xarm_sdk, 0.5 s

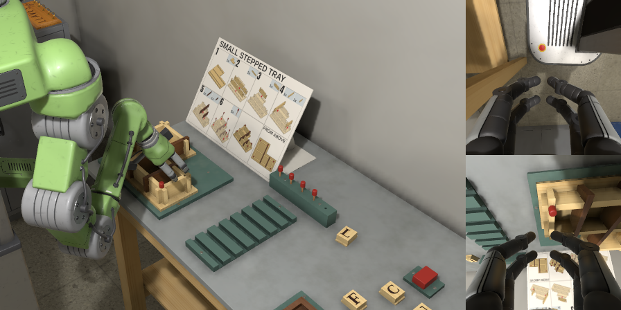R 385 -25 928, 47 4 -88, -4 100 3, 23, tips 18 -20 147, 18 20 147, -18 19 147, -18 -19 147. L 133 194 631, 0 0 -100, -100 0 0, 9, tips 18 13 147, 18 -12 146, -18 -12 147, -18 13 146. Base. Camera -231 -1192 1980, 45 65 -61, 82 -57 0
right.set_servo_cartesian([385.0, -24.7, 928.4, 178.3, 27.8, -178.8])
right.set_gripper_position(157)
right.move_thumb(18.0, -19.6, 147.2)
right.move_index(18.4, 19.6, 146.7)
right.move_middle(-18.4, 18.5, 146.6)
right.move_ring(-18.4, -18.5, 146.7)
left.set_servo_cartesian([133.4, 194.3, 631.0, -180.0, 0.0, -89.8])
left.set_gripper_position(63)
left.move_thumb(18.4, 13.0, 146.7)
left.move_index(18.4, -12.4, 146.3)
left.move_middle(-18.4, -12.4, 146.6)
left.move_ring(-18.4, 12.9, 146.4)
base.move(0.0, 0.0, 0.0)

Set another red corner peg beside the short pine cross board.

right.set_servo_cartesian([477.3, -99.5, 932.3, 178.9, 28.3, -191.1])
right.set_gripper_position(150)
right.move_thumb(18.0, -19.4, 147.3)
right.move_index(18.4, 19.3, 146.8)
right.move_middle(-18.4, 18.6, 146.6)
right.move_ring(-18.4, -18.1, 146.5)
left.set_servo_cartesian([133.9, 194.4, 630.6, -180.0, 0.0, -89.8])
left.set_gripper_position(65)
left.move_thumb(18.4, 12.9, 146.7)
left.move_index(18.4, -12.7, 146.4)
left.move_middle(-18.4, -12.7, 146.7)
left.move_ring(-18.4, 12.5, 147.0)
base.move(0.0, -0.1, 0.0)
